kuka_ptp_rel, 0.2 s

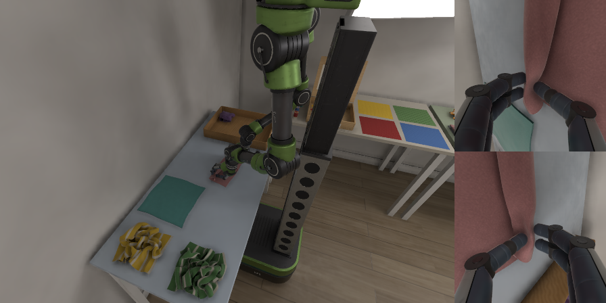R joints -45 -19 85 -6 -63 53, 341 -87 835, 71 -9 -70, 69 -7 72, 8, tips 0 -12 145, 12 13 147, -12 13 147. L joints -36 -20 86 -4 -61 31, 356 92 835, 71 -7 -70, -69 8 -72, 9, tips 0 13 145, 12 -13 147, -12 -14 147. Torso joints 840. Base. Camera -20 869 1760, 27 -70 -66, -93 -36 0

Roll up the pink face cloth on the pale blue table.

R: PTP_REL {A1 -2.50, A2 -0.23, A3 -0.88, A4 -2.90, A5 1.85, A6 4.38}
R: GRIP(7.5)
L: PTP_REL {A1 -1.50, A2 -0.67, A3 -0.72, A4 -2.20, A5 3.15, A6 2.51}
L: GRIP(8.2)
